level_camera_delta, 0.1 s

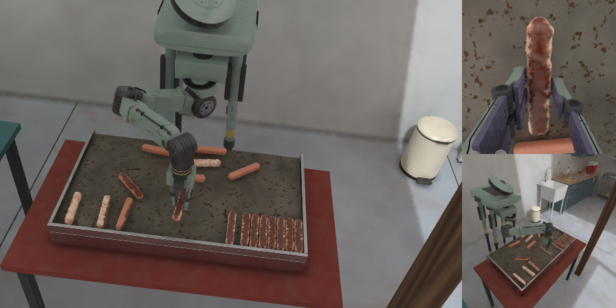R -61 1200 1057, 0 100 1, -99 0 14, 28. Base. Camera 1284, 6 68 73, 100 -9 0

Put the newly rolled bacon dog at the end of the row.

R552502493499498500498 B500500500
